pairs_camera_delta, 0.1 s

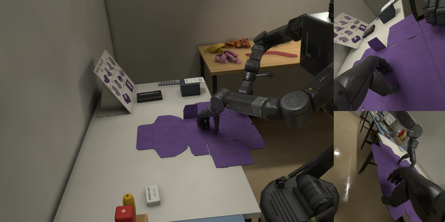R 394 -15 1526, -2 96 26, -53 21 -82, 50, tips 15 14 124, 21 79 126, 4 79 125, -12 80 122, -27 82 109. L 206 83 1405, 10 89 45, 46 36 -81, 48, tips 15 -14 124, 21 -78 125, 4 -77 125, -12 -80 122, -27 -82 109. Base. Camera 1546, -10 -89 -45

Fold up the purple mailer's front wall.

R: position x=+55 y=+10 z=+5 rotation rx=+2.7 ry=+1.6 rz=-0.5 thumb thumb_x=+0 thumb_y=+0 thumb_z=+0 ring ring_x=+0 ring_y=+0 ring_z=+0 little little_x=+0 little_y=+0 little_z=+0 | L: position x=+4 y=+11 z=+4 rotation rx=-0.7 ry=+0.1 rz=-0.4 grip=+2 thumb thumb_x=+0 thumb_y=+0 thumb_z=+0 index index_x=+0 index_y=-2 index_z=+0 middle middle_x=+0 middle_y=-3 middle_z=+1 ring ring_x=+0 ring_y=+0 ring_z=+0 little little_x=+0 little_y=+0 little_z=+0 | base forward=+0 left=+0 turn_left=+0.0
